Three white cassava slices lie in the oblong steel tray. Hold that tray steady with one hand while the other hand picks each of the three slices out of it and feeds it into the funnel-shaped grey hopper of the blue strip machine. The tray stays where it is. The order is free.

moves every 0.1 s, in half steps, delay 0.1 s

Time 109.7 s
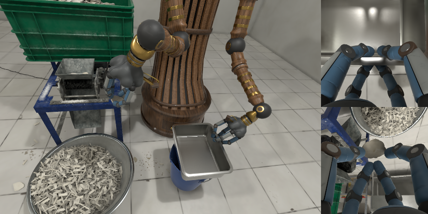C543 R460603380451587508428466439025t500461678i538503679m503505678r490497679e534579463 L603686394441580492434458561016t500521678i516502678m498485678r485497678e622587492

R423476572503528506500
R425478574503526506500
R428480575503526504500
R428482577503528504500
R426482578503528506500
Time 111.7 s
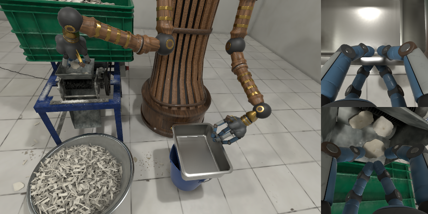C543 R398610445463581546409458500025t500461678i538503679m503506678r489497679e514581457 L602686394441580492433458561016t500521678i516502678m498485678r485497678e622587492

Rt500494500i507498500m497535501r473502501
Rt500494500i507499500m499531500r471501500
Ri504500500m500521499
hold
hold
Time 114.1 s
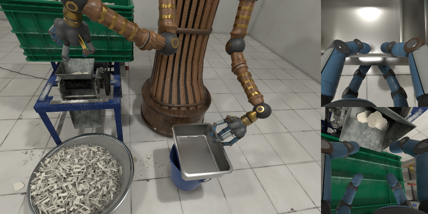C543 R410587431459581542409458492096t500442679i557500679m500557679r443500679e520576447 L602686394441580492434457562049t500537678i532501678m499468678r468499678e622587492

R553484444500482500500e553480489 Li515499500
R550488451500484500500 L502496500t500505500
R542490458500488500500 L506488501
R534490464500490500500 L511478502
R529494471500492498500 L517466503r499500500
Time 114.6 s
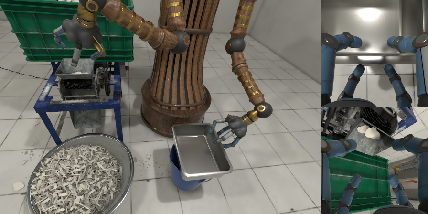C543 R423584417453581536412458479100t500440679i560500679m500560679r440500679e531573447 L604684394441580492434457562074t500548679i547500678m500454679r453500679e622587493

R523496478500494498500 L523456504
R512496488500496500500 L529448505
L533442504
L535436504
L535436504
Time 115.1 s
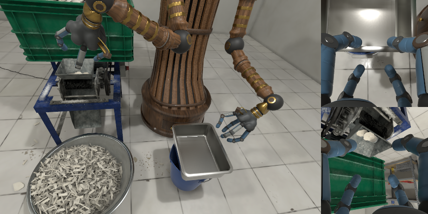C543 R426583414452581535412458476100t500440679i560500679m500560679r440500679e532573447 L612669395441580491433458561074t500548679i547500678m500453679r453500679e623588498

L531442505
L527450505
L523460504
L517470503
L509484503
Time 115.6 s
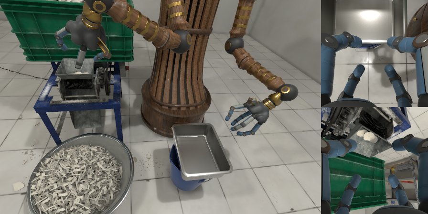C543 R426583414452581535412458476100t500440679i560500679m500560679r440500679e532573447 L619656396441580491433458562074t500548679i547500678m500453679r453500679e623588499

hold
L500500500
hold
hold
hold
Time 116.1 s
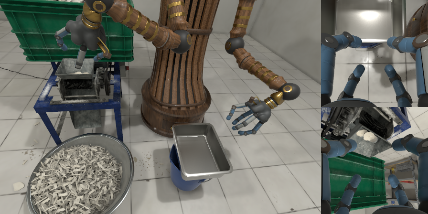C543 R426583414452581535412458476100t500440679i560500679m500560679r440500679e532573447 L619656396441580492434457562074t500548679i547500678m500453679r453500679e624588498

hold
hold
hold
hold
hold
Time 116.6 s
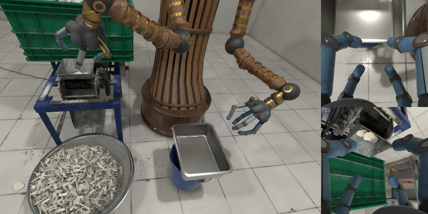C543 R426583414452581535412458476100t500440679i560500679m500560679r440500679e532573447 L619656396441580492434457562074t500548679i547500678m500453679r453500679e624588498

hold
hold
hold
hold
hold
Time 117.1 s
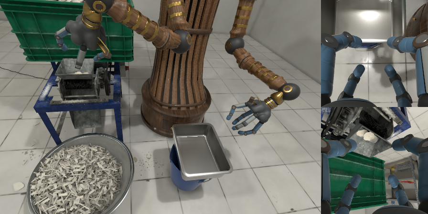C543 R426583414452581535412458476100t500440679i560500679m500560679r440500679e532573447 L619656396441580492434457562074t500548679i547500678m500453679r453500679e624588498

done
